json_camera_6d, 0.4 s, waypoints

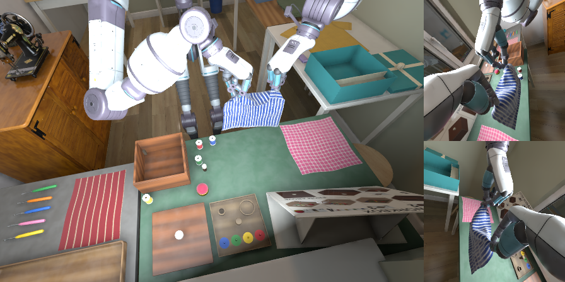R 88 -168 672, 7 57 82, 90 32 -30, 0, tips 20 49 151, 25 67 153, 9 56 78. L 227 -193 677, 8 56 82, 71 -61 35, 0, tips 13 -64 146, 28 -52 148, 8 -56 79. Base. Camera 745, -7 -56 -83
{"right": {"position": [0.088, -0.168, 0.672], "rotation": [0.436, -0.759, 0.483, 0.897, 0.322, -0.303], "gripper": 0.000, "thumb": [0.020, 0.049, 0.151], "index": [0.025, 0.067, 0.153], "middle": [0.009, 0.056, 0.078]}, "left": {"position": [0.227, -0.193, 0.677], "rotation": [-0.695, -0.561, 0.451, 0.715, -0.608, 0.345], "gripper": 0.000, "thumb": [0.013, -0.064, 0.146], "index": [0.028, -0.052, 0.148], "middle": [0.008, -0.056, 0.079]}, "base": [0.000, 0.000, 0.000]}

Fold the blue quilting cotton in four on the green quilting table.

{"right": {"position": [0.087, -0.171, 0.675], "rotation": [0.436, -0.760, 0.482, 0.897, 0.326, -0.298], "gripper": 0.000, "thumb": [0.024, 0.068, 0.144], "index": [0.028, 0.049, 0.145], "middle": [0.009, 0.056, 0.078]}, "left": {"position": [0.226, -0.195, 0.679], "rotation": [-0.695, -0.564, 0.446, 0.715, -0.608, 0.345], "gripper": 0.000, "thumb": [0.024, -0.071, 0.143], "index": [0.028, -0.046, 0.145], "middle": [0.009, -0.055, 0.079]}, "base": [0.000, 0.000, 0.000]}
